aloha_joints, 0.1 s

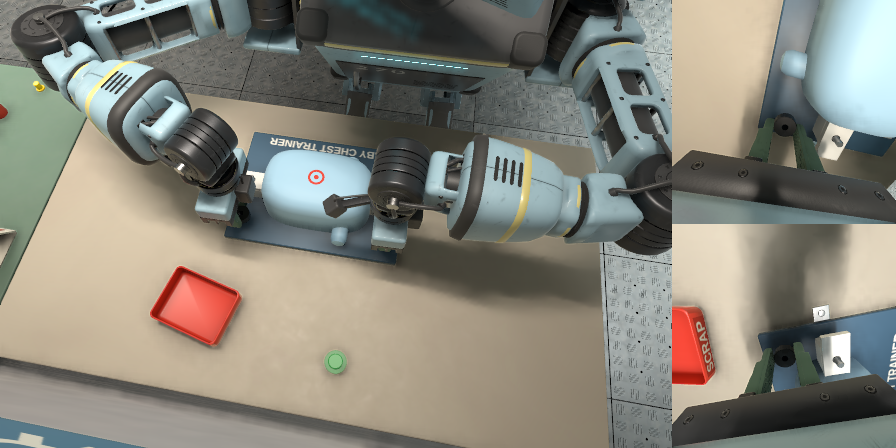R joints 129 61 -87 128 96 -94 -23, 416 -257 45, 1 0 -100, -100 -2 -1, 28. L joints 131 15 -90 109 97 -90 5, 418 1 44, 0 1 -100, -100 -2 0, 28. Torso joints 296. Base. Camera 692 -25 741, -37 -8 -92, -17 99 -2
[2.283, 0.259, -1.565, 1.901, 1.687, -1.576, 0.093, 0.25, 2.247, 1.060, -1.519, 2.235, 1.671, -1.643, -0.407, 0.25, 0.296, 0.000, 0.000, 0.000]

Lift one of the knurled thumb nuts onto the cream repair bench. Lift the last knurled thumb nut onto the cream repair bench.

[2.262, 0.259, -1.579, 1.904, 1.662, -1.564, 0.068, 0.17, 2.221, 1.068, -1.530, 2.249, 1.633, -1.620, -0.386, 0.17, 0.297, 0.000, 0.000, 0.000]
